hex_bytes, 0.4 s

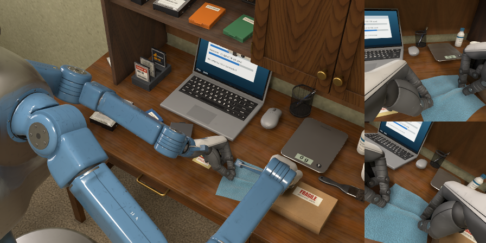R 242 1422 1061, -16 98 8, 50 1 86, 0, tips 21 55 177, 23 74 179, 9 64 89, -14 60 80, -31 59 72. L 127 1423 1127, 48 83 -30, -51 -2 -86, 0, tips 23 -56 177, 24 -72 178, 9 -62 92, -14 -59 82, -31 -59 74. Camera 2204, -2 72 69, 100 3 0

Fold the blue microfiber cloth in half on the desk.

83480678580D857803FFF8017D38167F182B8238008008008008008008008008008378037AB800800800CA07E69988337E066C8198007F683580281785D7F981B87E
